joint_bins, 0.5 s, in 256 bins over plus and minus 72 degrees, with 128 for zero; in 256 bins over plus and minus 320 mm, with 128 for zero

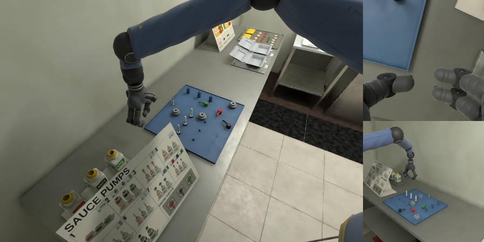R joints 107 25 -125 78 -64 21 40, 921 -217 134, 0 2 -100, -22 97 2, 26, tips 0 -25 159, 15 23 160, -15 23 161. Torso joints 725. Base. Camera 479 161 729, 35 -58 -74, -85 -52 1

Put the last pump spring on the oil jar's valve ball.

124 141 127 121 126 126 108 44 128 128 128 128 128 128 128 128 128 128 128 128 128
